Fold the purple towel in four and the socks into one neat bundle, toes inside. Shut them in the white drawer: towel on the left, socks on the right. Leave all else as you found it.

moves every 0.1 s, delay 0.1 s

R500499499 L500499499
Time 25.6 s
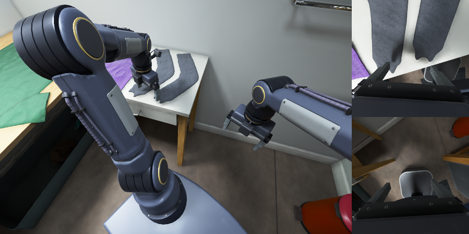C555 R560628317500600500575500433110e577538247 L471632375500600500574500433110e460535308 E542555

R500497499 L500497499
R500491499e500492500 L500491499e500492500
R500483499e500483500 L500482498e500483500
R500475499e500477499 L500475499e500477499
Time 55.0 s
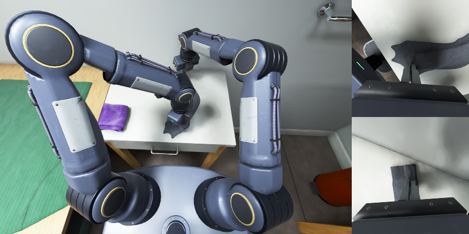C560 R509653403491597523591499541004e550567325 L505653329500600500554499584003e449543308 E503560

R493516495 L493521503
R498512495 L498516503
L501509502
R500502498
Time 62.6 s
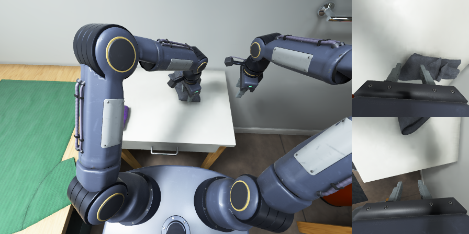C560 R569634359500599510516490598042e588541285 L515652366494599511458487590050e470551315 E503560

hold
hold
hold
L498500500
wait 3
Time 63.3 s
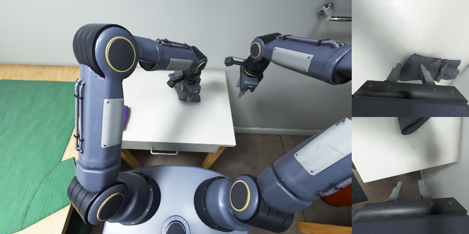C560 R569634359500599510516490598042e588541285 L515652367494599511458487590050e470551315 E503560

L500507498e506502500
L500514498500500499500e512503500
L500517499e515504499
L500515499e515505499
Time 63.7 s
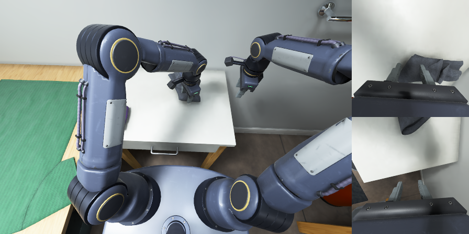C560 R569634359500599510516490598042e588541285 L515656366495599511458488590050e474551315 E503560

L500512499e512505500
L500509499e510503500
Le506502501
hold
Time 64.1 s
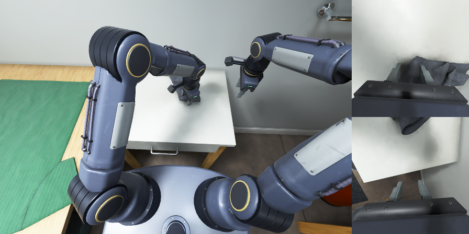C560 R569634359500599510516490598042e588541285 L515660366495599511458488590050e477552314 E503560

hold
hold
L499501499499500500460
L499501499499500500460
L499502499500500500460e504501499
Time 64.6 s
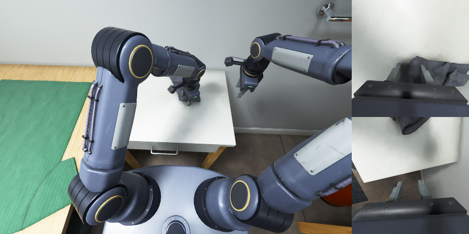C560 R569634359500599510516490598042e588541285 L515660367495599511458488590050e477553314 E503560

Le505501498
L500502498499500500460
L500502498499500499490
L499503497499500499491
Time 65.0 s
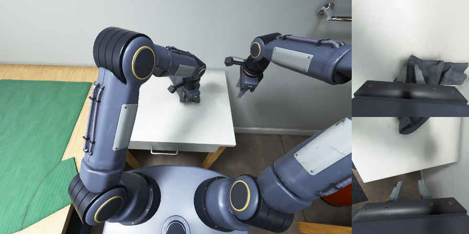C560 R569634359500599510516490598042e588541285 L515660367495599511458488590007e479552313 E503560

L498503498499500500495
hold
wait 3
L498501497
L499490495e501494494
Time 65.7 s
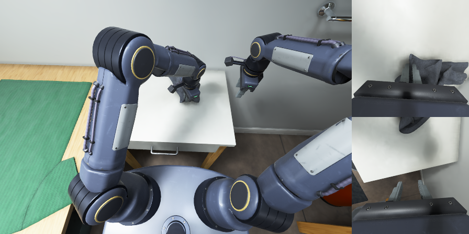C560 R569634359500599510516490598042e588541285 L515660367495599511458488590006e478552313 E503560

L500477495
L497467506
L493466520
L489470531
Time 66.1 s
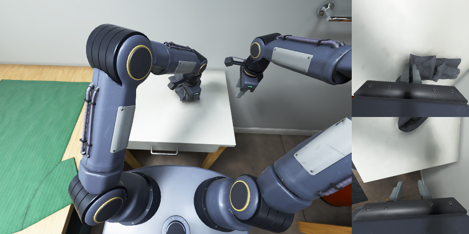C560 R569634359500599510516490598042e588541285 L515650368495599511458488590006e476549311 E503560

L487476536
L485486539
L485495541
L486507540
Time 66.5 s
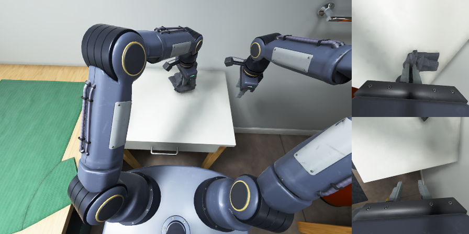C560 R569634359500599510516490598042e588541285 L510642383495599510458489590006e474554317 E503560

L487516536
L490521527
L493519519
L496511510
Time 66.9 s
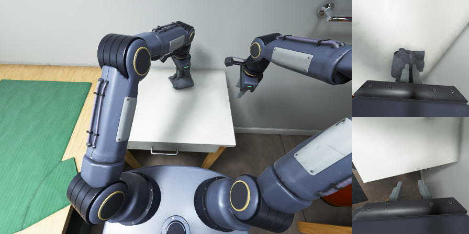C560 R569634359500599510516490598042e588541285 L505649397495599510458489590006e475564325 E503560

hold
hold
hold
hold
hold
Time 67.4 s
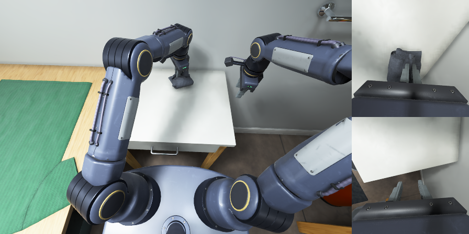C560 R569634359500599510516490598042e588541285 L504651399495599511458488590006e475565326 E503560

hold
L499499500500500500539
L498499502
L497499505
L495499507
L496496506
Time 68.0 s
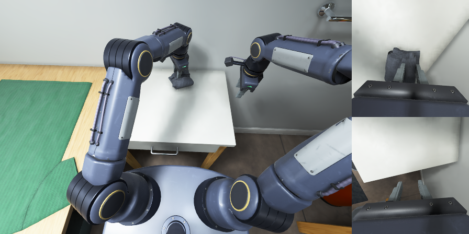C560 R569634359500599510516490598042e588541285 L503651401495599510458488590042e474567327 E503560

L497491504500502500500
L499481500499509500500
L498472495499517500500
L487470488498524500500
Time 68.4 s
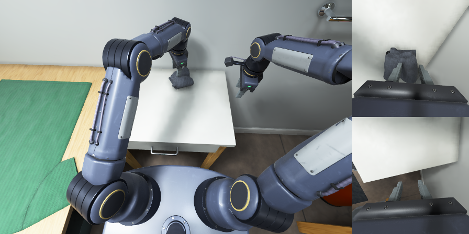C560 R569634359500599510516490598042e588541285 L503644401496599510469489595045e473565326 E503560

L474475481497528500500
L461482478496530500500
L458490477496531500500e459480488
L455494477496531501500e459484488
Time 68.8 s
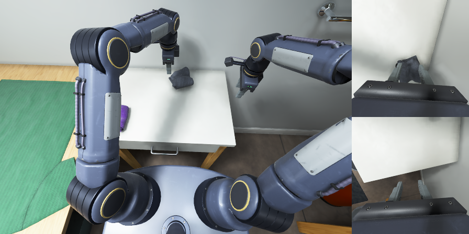C560 R569634359500599510516490598042e588541285 L489636393500600506511494599045e458555321 E503560

L457495478497530501500e463487487
L457495478497530500500
L458495478496529500500
L463496481497525501500
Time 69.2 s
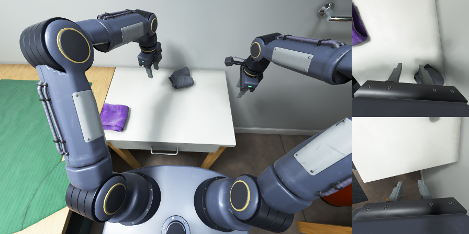C560 R569634359500599510516490598042e588541285 L472634384501600502551498586045e444549314 E503560

L473497485498519501500
L485498492499510500500
L494499496499504500500
hold
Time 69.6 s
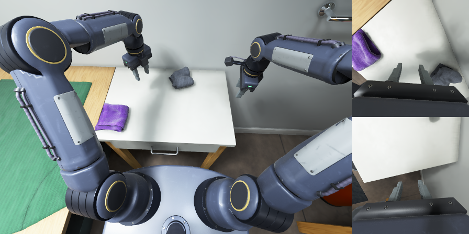C560 R569634359500599510516490598042e588541285 L464634380501600500566500575045e439547311 E503560

hold
B499500500
B493502500
L500499499 B482506500
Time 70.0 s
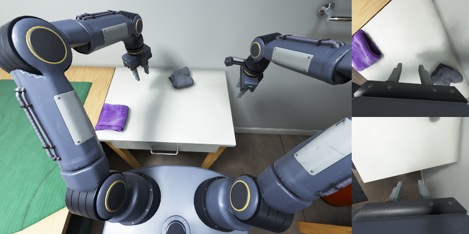C561 R569634359500599510516490598042e588541284 L464634380500600499566500575045e438547311 E503560

B468510501
B456514501
R499499498 B446517501
B440519501
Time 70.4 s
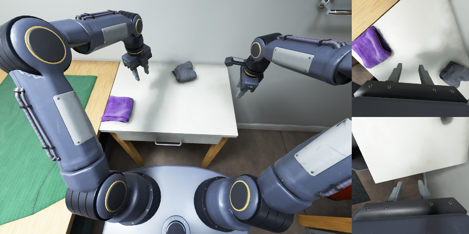C561 R569634358500599510516490598042e588541284 L464634380500600499566500575045e438547311 E503560

B438519501
B439519501
B444518501
B451515501
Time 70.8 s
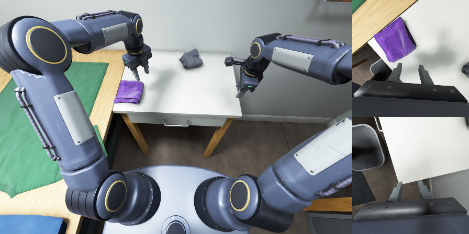C560 R569634359500599510516490598042e588541286 L465633381500600500566500575045e439547312 E503560

B460512500
B474508500
B488504500
hold
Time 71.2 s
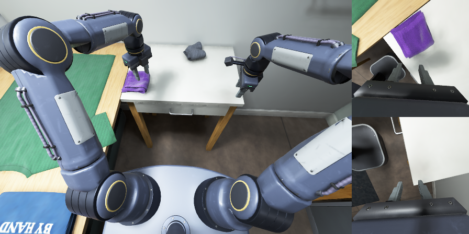C560 R569634360500599510516490598042e589541286 L465634381500600500566500575045e439548313 E503560

hold
hold
hold
R489503496501500500484 L499500500500503501515
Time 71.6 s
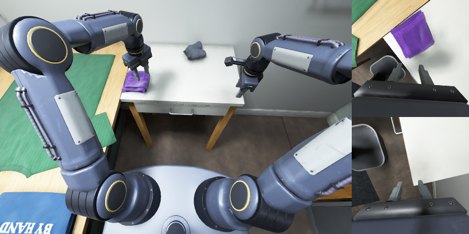C560 R569634359500599510516490598042e588541285 L464634380500600499566500575045e439547312 E503560

R477508496502499500500 L499502503500506501500
R464513494503498499500 L499504505500509502500
R455516493504498499500 L498504505500511503500
R448519491505498499500 L497504506500513503500
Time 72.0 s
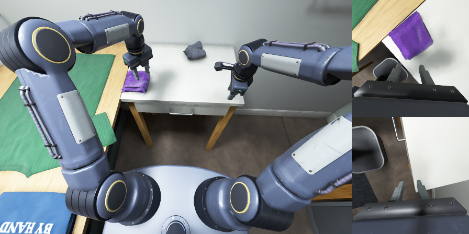C560 R556639357501599514514486598026e585541288 L464635382497600499574503567060e440549314 E503560

R445520491505498499500 L497504508500515503500
R444520491505497500500 L497505508500515503500
R443521490505497500500 L499505508500515503500
R444521490505498499500 L498506507500515503500
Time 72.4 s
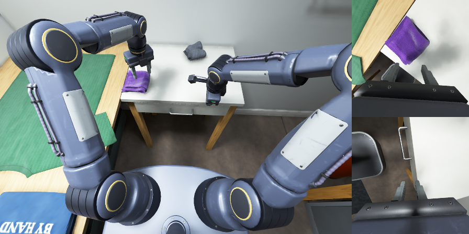C560 R533648353501598521510479597026e574541296 L463638386493600500586506550060e441552317 E503560

R446520491505498499500 L498507507500515504500
R450525494504498500500 L497509508500519505500
R457531498504498500500 L498513509500524505500
R474536504504498500500 L497515509500526505500
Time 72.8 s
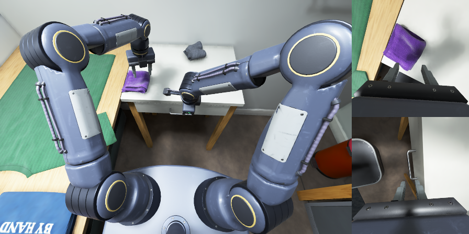C560 R512659351502596527507473596026e556545306 L462642390487599502596512525060e442555320 E503560

R487536508504498500500 L497516507500526506500
R498531509503498500500 L498513505500522506500
R500523508502499500500 L499510503500518504500
R501513505 L500505501500510502500
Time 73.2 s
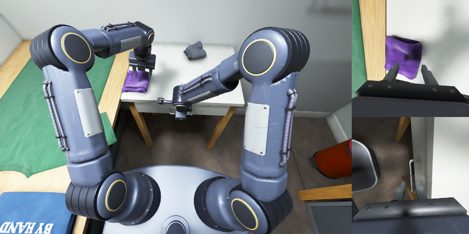C560 R509672355501595531505469595026e546551312 L461648392481598507598519493060e443558323 E503560

R500504501501500500500
hold
L500499499501500500500
hold
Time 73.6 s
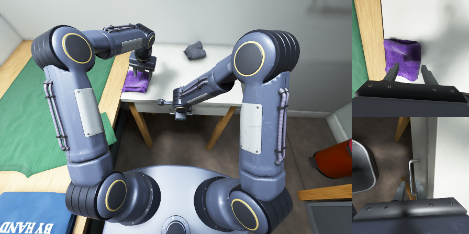C560 R509673355501595532505468595026e544552313 L461648392481598508598520490060e443558323 E503560

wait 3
R501499499 L501499499
R501499500
hold
L501499499
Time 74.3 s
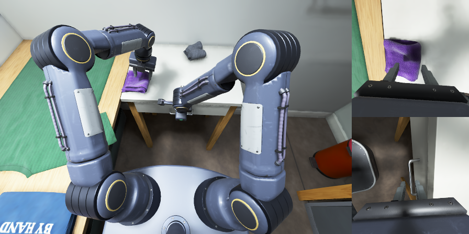C560 R509673355501595531505468595026e545552313 L461648392481598508598520490060e443558323 E503560

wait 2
R501508501 L501508500
R501516504 L501517500
R501520506 L500522500
R501518506 L500520499
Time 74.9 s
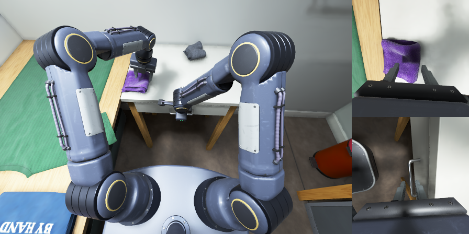C560 R509677357502595531505469595026e542555315 L462653393481598508598520490060e443560325 E503560

R500514504 L500516499
R500510502 L500512499
R500505501 L500505500
L500501499500500501500
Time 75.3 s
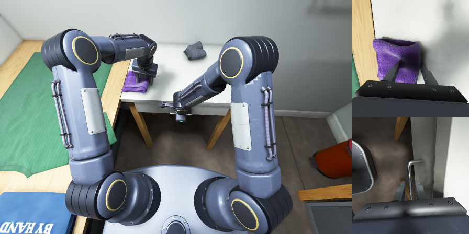C560 R509683358502595531505469595026e539559318 L461659393481598508598520490060e444562326 E503560

hold
hold
R501499499500500500474 L495500500500500500460
L490501501500500500460
